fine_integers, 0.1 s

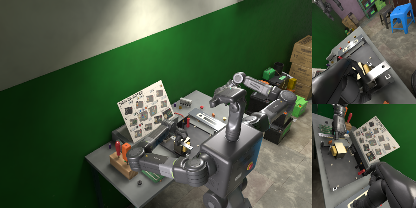R 356 -441 272, 0 0 -100, 76 65 0, 49, tips 15 3 124, 15 90 125, 6 44 75, -10 40 66, -22 39 59. L 375 -98 126, -1 0 -100, -5 100 1, 10, tips 18 -29 107, 18 -63 108, 6 -45 63, -10 -43 56, -22 -42 51. Base. Camera -497 940 1375, 59 -56 -57, -69 -72 -1
35554,-44090,27202,-13092,-28554,12,4888,1540,304,12415,1483,9012,12533,594,4372,7454,-995,4005,6582,-2160,3869,5950,37468,-9848,12559,770,-31307,-77,1012,1794,-2895,10687,1779,-6335,10827,640,-4478,6309,-1007,-4303,5578,-2207,-4212,5112,0,0,0

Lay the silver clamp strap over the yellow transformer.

35559,-44087,27235,-13097,-28561,-5,4878,1537,327,12416,1486,8995,12535,571,4392,7471,-1000,4002,6573,-2139,3865,5956,40672,-14073,12952,789,-31351,16,0,1831,-4383,9892,2075,-4755,9951,641,-4486,6310,-1017,-4328,5554,-2171,-4215,5125,8,1,2
